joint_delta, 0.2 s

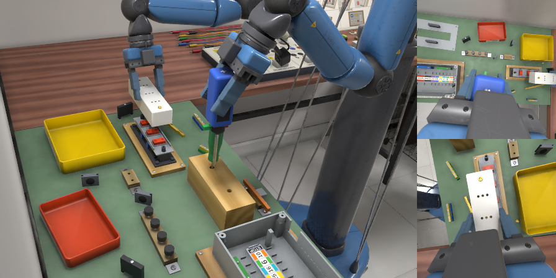R joints -4 17 80 25 -98 -91, 528 -92 114, -6 42 -91, 99 14 0, 55. L joints 7 -2 134 3 -102 -4, 476 253 283, 50 1 -86, 3 -100 0, 46. Torso joints 788. Base. Camera 738 907 684, -30 -76 -57, -95 31 8

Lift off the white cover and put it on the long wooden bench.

R568493508496469439490 L524449516482533515490 B500500500
